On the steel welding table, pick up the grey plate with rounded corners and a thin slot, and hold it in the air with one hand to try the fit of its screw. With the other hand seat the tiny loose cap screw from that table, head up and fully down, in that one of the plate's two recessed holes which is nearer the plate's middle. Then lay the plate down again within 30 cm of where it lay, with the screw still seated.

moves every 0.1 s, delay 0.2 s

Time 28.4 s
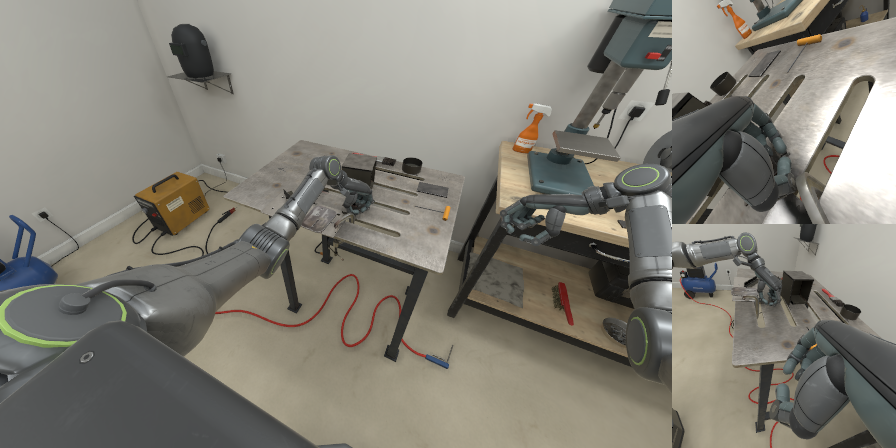C542 R616618368463591480445496583006t521538628i521574629m507552589r488548579l475547571e622590284 L520651432506600497413504450000t521457628i522433630m508449588r488452579l474454571e454612350 E526542

L499500498t500500499i500501500
Lt500498498i500502498m500500497r500500497l501499497
Lt500498499m500500496r500500496
Lt500497499i500503499m500500496l501499497
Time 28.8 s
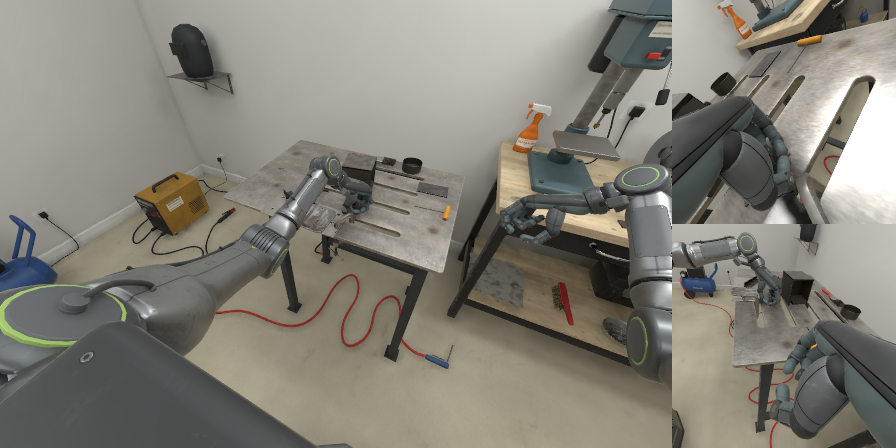C542 R616618368463591480445496583006t521538628i521574629m507552589r488548579l475547571e622590284 L520651432506600498413504450000t521456628i522436630m508449588r488452579l474454571e454612350 E526542

Lm500500496r500500497l500500497
Lm500500496r500500497l500500497
Lr500500497l500499497
Lm500499497r500499497
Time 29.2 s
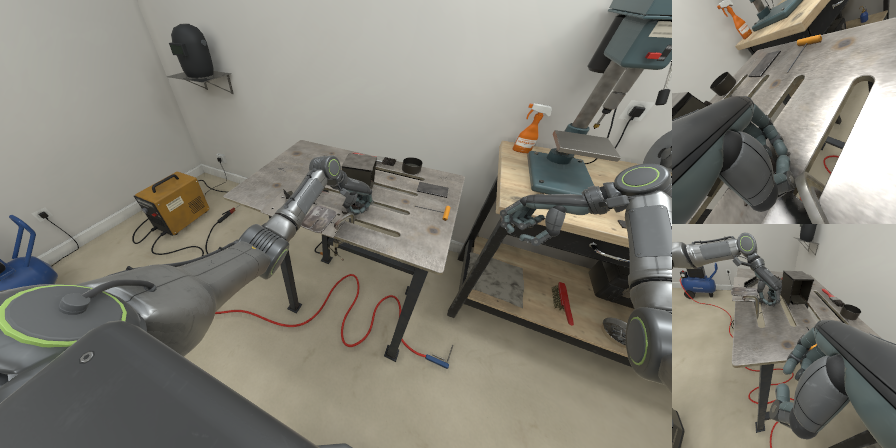C542 R616618368463591480445496583006t521538628i521574629m507552589r488548579l475547571e622591284 L520651432506600497413504450000t521455627i522437629m508449583r488452574l475453567e454612350 E526542

hold
L500498498
L500495498
L500491499
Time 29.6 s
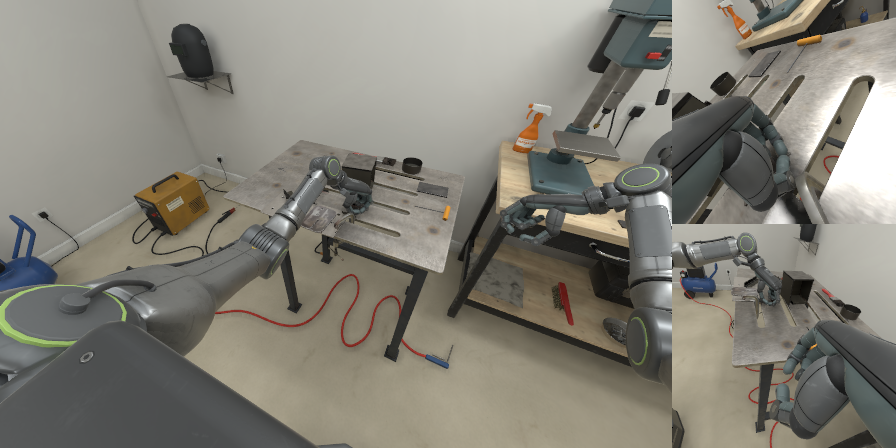C542 R616618368463591480445496583006t521538628i521574629m507552589r488548579l475547571e622591284 L520651432506600497413504450000t521455627i522437629m508448579r489451571l475452564e454612350 E526542

L499487499
L500481499
L500476499
L506472498501503500500
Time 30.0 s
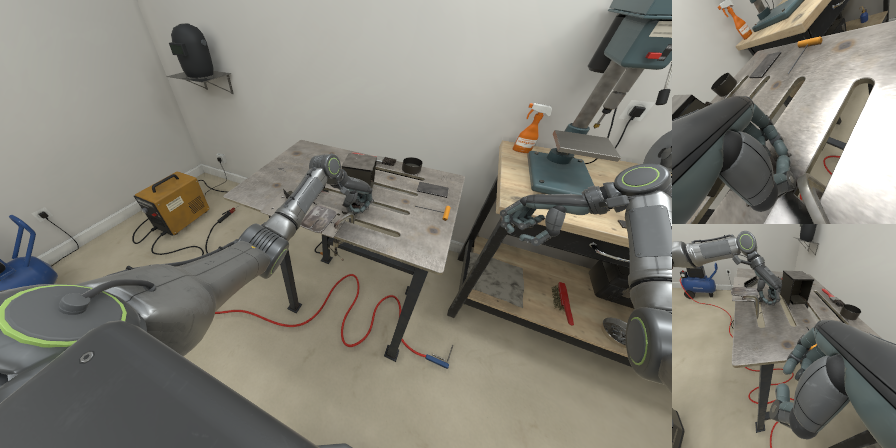C542 R616618368463591480445496583006t521538628i521574629m507552589r488548579l475547571e622590284 L520649432506600497413504450000t520455627i522437630m508447579r489451571l475452564e453611350 E526542

L514470495501508500500
L525476490501515500500
L534486484501520500500
L540495479501522500500
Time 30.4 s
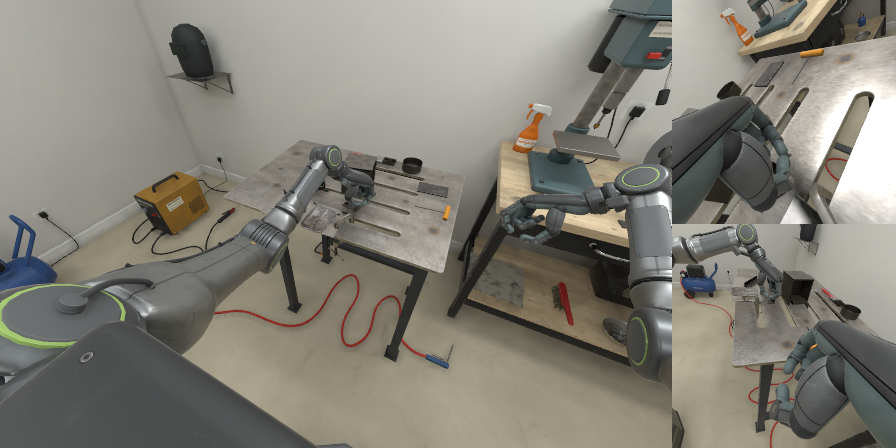C542 R616618368463591480445496583006t521538628i521574629m507552589r488548579l475547571e622591284 L523640431506600498411505455000t520455627i522437630m508447579r489451571l475452564e456607353 E526542

L542501475501523500500
L541503472501524500500
L540504470501524500500
L538504468501524500500
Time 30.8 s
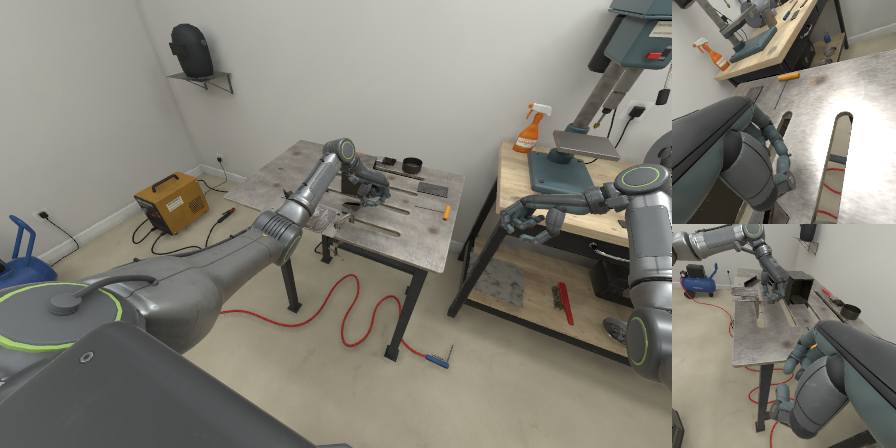C542 R616618368463591480445496583006t521538628i521574629m507552589r488548579l475547571e622591284 L534639426506600498403505475000t520455627i522437630m508447579r489451571l475452564e463604353 E526542

L536504466501524500500
L533505464501524499500
L531505462501524499500
L527505459501524500500
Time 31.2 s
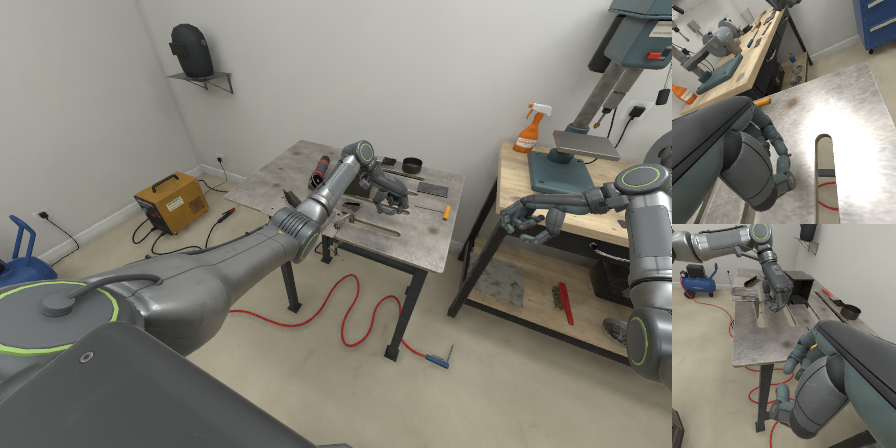C542 R616618368463591480445496583006t521538628i521574629m507552589r488548579l475547571e622591284 L547640416505600498400505503000t520455627i522437630m508447579r489451571l475452564e474601352 E526542

L523504457501524500500
L516505456501523500500
L510506456500520500500
L504507461500515500500
